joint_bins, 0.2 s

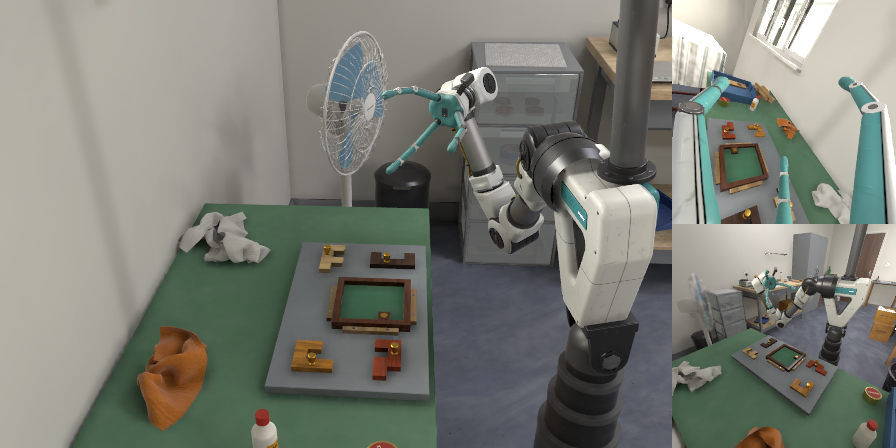R joints 1 32 68 131 -58 90 -115, 322 -285 1154, 65 76 -7, 76 -65 -2, 175, tips 0 -96 200, 83 48 200, -83 48 200. Torso joints 264. Base. Camera 528 982 1708, -4 -86 -51, -100 6 -3

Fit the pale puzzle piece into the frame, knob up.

128 128 129 126 129 129 127 255 128 128 128 128 128 128 128 128 128 128 124 99 128
